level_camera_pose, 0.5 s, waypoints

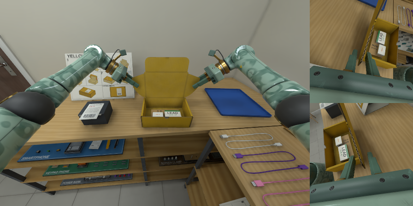R 209 249 492, -74 67 11, 15 0 99, 32. L -97 249 495, 74 66 10, 13 0 -99, 22. Base. Head 0 37. Camera 412, 0 60 80, 100 0 0
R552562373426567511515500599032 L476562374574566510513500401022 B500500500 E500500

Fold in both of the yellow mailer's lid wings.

R552562373426567513518500598000 L476562373574566511516499401000
